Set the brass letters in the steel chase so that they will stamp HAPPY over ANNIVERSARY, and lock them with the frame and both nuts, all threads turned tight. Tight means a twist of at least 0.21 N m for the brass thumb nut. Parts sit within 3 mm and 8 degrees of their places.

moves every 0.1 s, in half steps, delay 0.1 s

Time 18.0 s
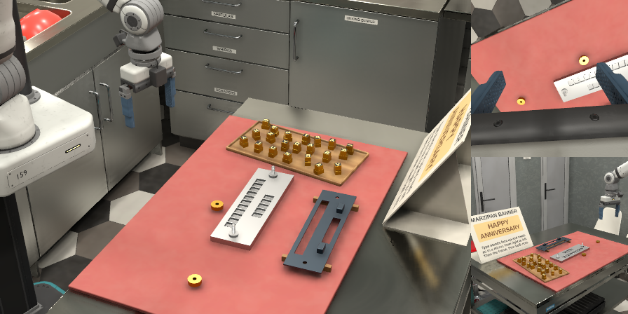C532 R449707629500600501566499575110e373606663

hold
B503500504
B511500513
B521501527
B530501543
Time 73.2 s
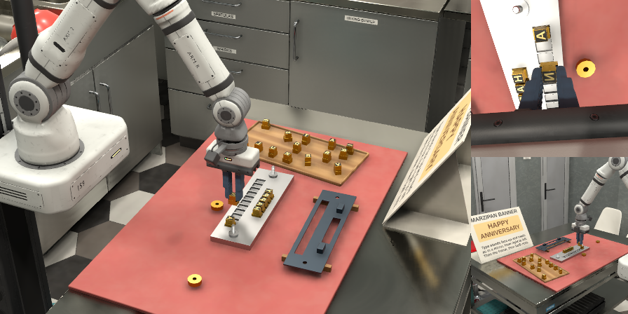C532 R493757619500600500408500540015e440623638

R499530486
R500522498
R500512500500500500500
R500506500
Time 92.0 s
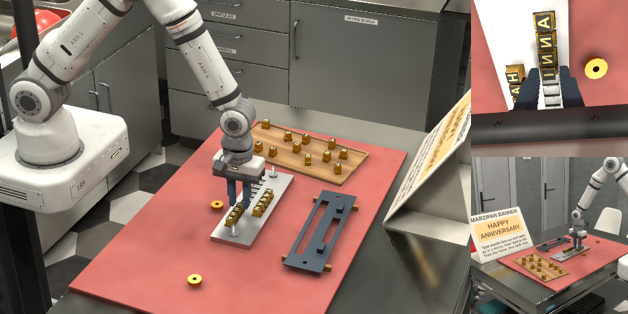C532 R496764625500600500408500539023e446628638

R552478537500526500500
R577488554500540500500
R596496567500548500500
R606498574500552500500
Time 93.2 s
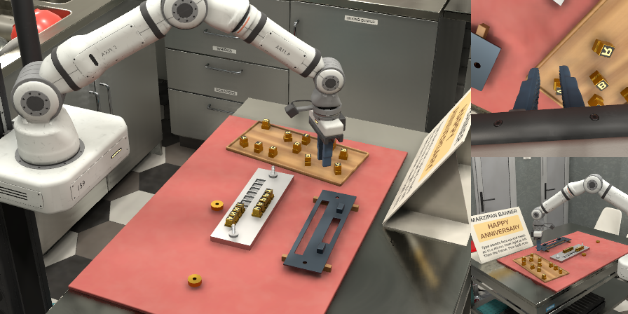C532 R551760663499600500477500597023e470655659

R525512515500512498500
R508508504
hold
hold
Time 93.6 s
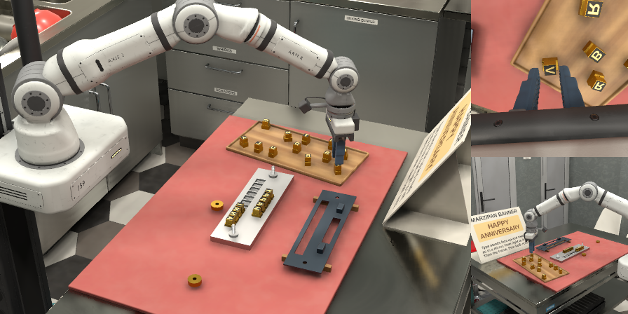C532 R558762668500600500489500599023e474663662

hold
hold
R500506500500502500500
R500516500
R500524500
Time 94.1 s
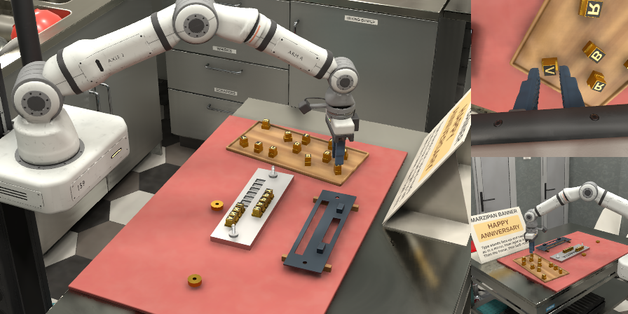C532 R558763668500600500490500599023e474663662

R500524500
R500516500
R500510500
hold
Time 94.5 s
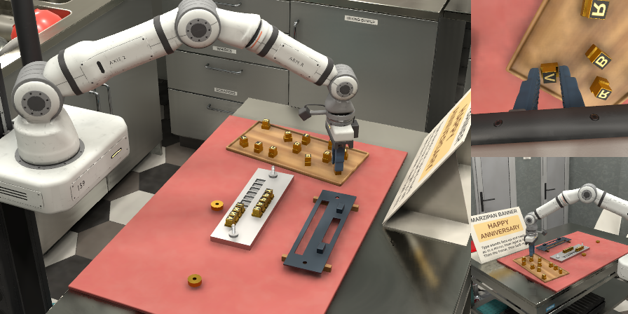C532 R558768668500600500490500599023e475666662

hold
R498498500500500500489
hold
hold
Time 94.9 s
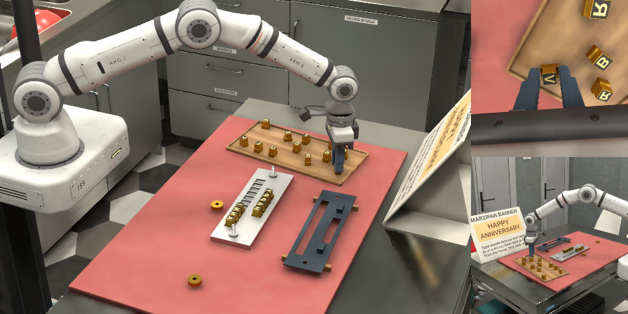C532 R558768668500600500490500599020e475666662

R500500500500500500494
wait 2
R500488500
R500476500
R500460500
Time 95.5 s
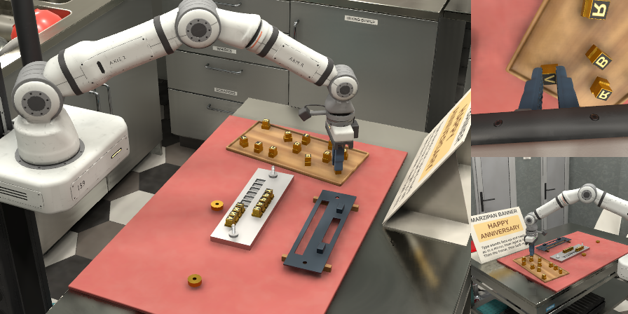C532 R558767668500600500490500599015e475666662

R496452498500504500500
R483454489500518500500
R461464476500538500500
R432478456502566500500
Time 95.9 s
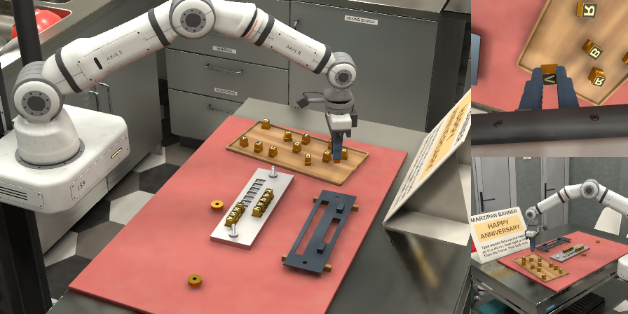C532 R554757665500600500503500600015e471656661

R407490439502590500500
R392498430500604500500
R390498430500610500500
R388500430500612500500
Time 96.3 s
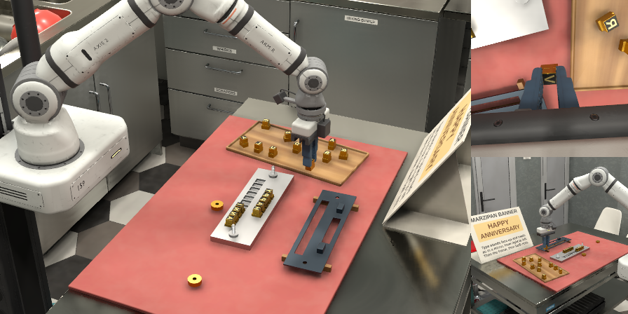C532 R536756654500600500560500580015e463643655

R388500428500612500500
R388498426500612500500
R392498430500608500500
R403504438500596500500
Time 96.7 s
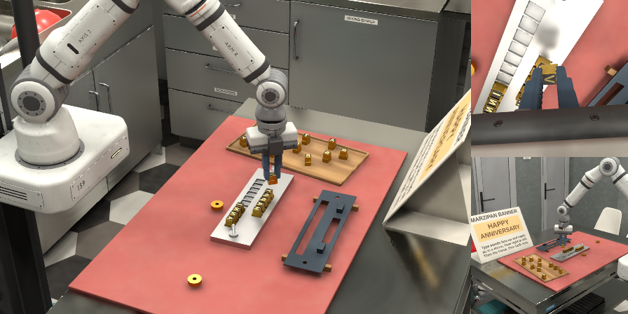C532 R513756639501600500599499511015e450630648

R421510449500578502500
R452520467500550502500
R477530485500524500500
R494530496500508500500
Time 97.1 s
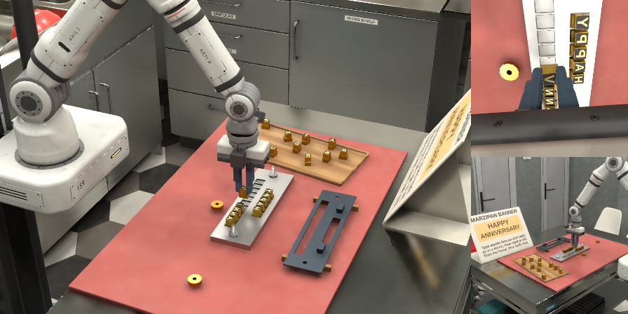C532 R499759630500600500593500464015e444625642

R498522500
R500510500
hold
R500500500
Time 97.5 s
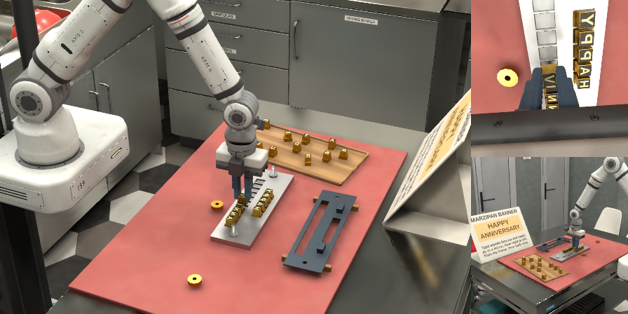C532 R498763629500600500592500462015e446628641

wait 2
R500502500
R500506500
R500510500
R500512500
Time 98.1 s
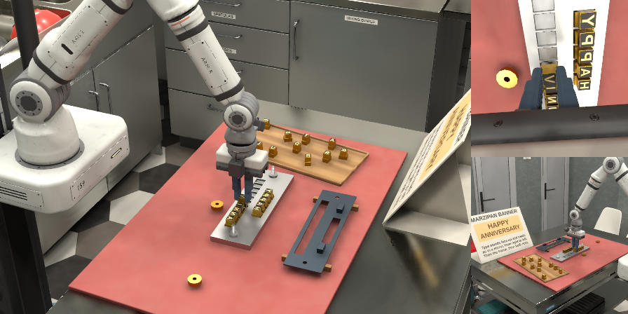C532 R498764629500600500593500462015e447628641

R500512500
R500510500
R500506500
hold
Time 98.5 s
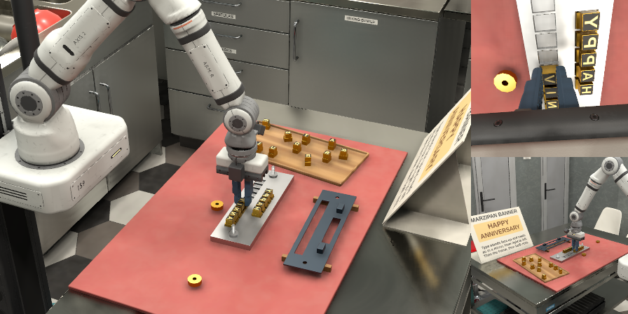C532 R498766629500600500593500462015e448629640

hold
R500502500500500500510
R500502500500500500508
hold
hold
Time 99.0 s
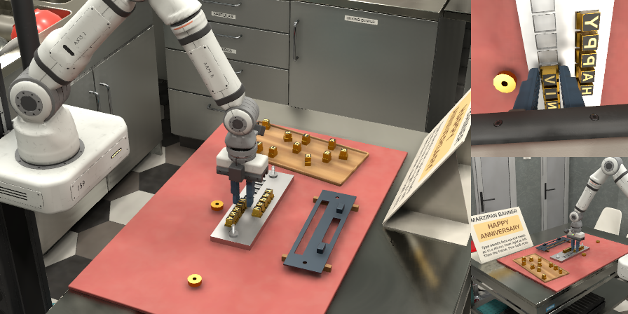C532 R498767629500600500593500462023e448630640

R500494500
R500486500
R500476506
R501468514
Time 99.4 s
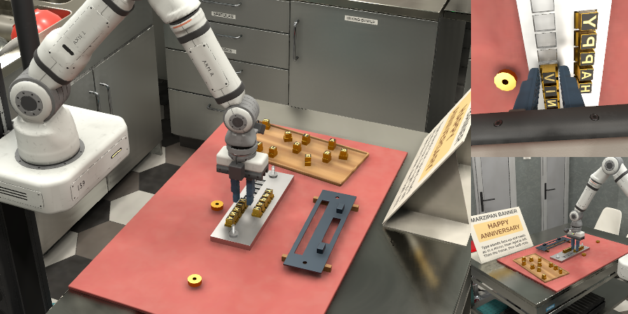C532 R498765629500600500593500462023e448629641

R506470538
R514480575
R520490609
R523496629
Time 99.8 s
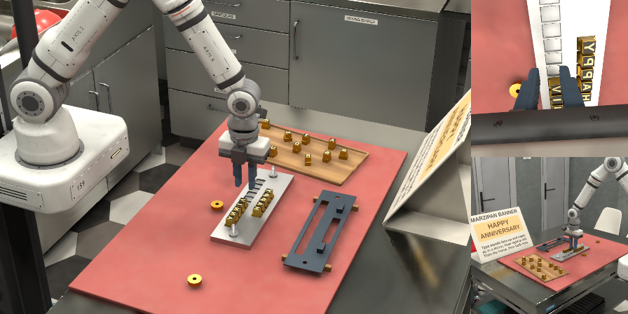C532 R500760640500600500593500462023e445626646

R522500637
R522500639
R522500641
R522500641
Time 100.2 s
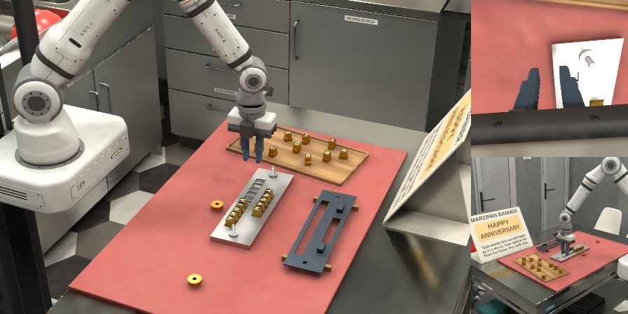C532 R505760669500600499593500462023e447627661

R524500640
R524500640502498500500
R524500640
R524500640
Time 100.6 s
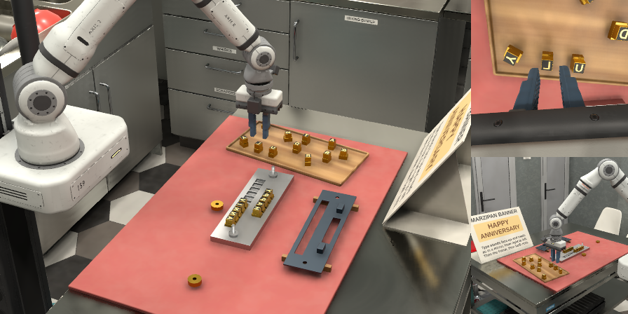C532 R510760698499600499593500463023e449632676

R521502627
R516508603
R510512569
R506512534
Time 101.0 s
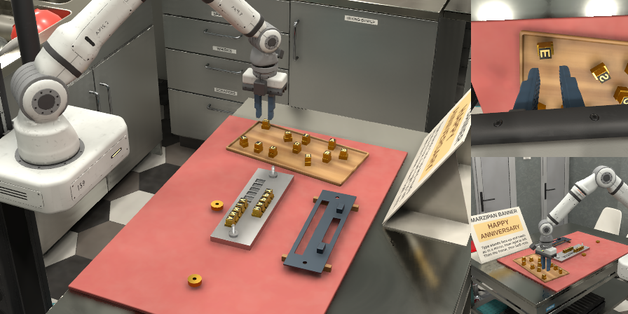C532 R514761724499600499593501463023e452641691

R503508512
hold
hold
R500500498
hold
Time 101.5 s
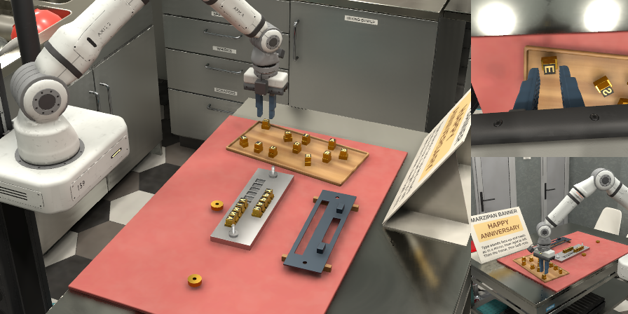C532 R514762725499600500593501463023e452642692

hold
R498508500
R498516500
R498522500
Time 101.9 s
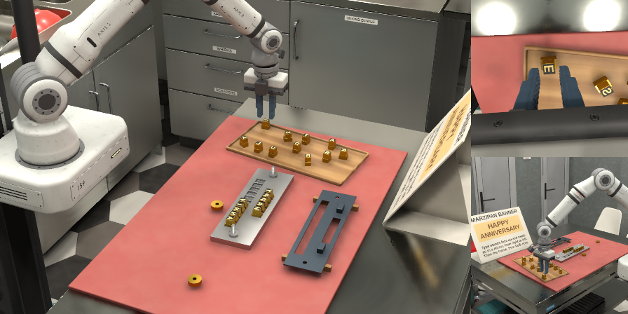C532 R514763725499600500593500463023e453642692

R500524500
R500520500
R500510500
R500502500
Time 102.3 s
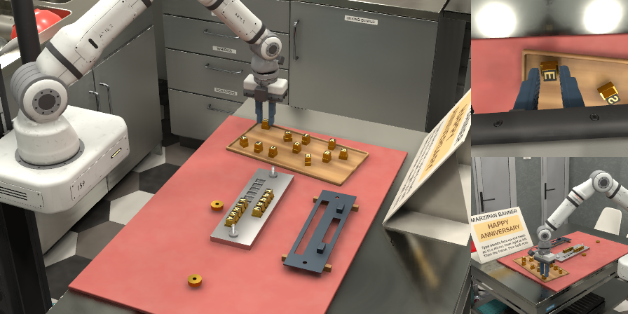C532 R514768725499600500593501463023e454645693

R500500500500500498489
R500500500
hold
hold
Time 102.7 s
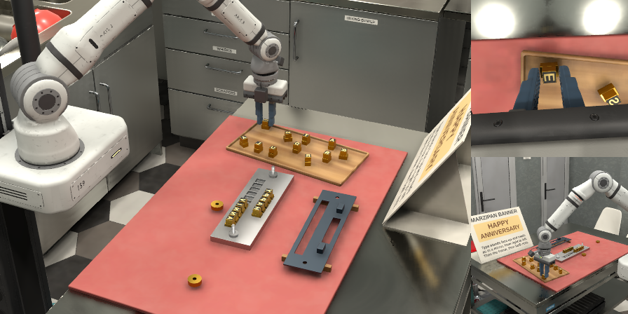C532 R514768725500600500593500463022e454645693

hold
R500500500500500500495
R500500500500500500495
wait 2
R500486500
R500474500
R500458498
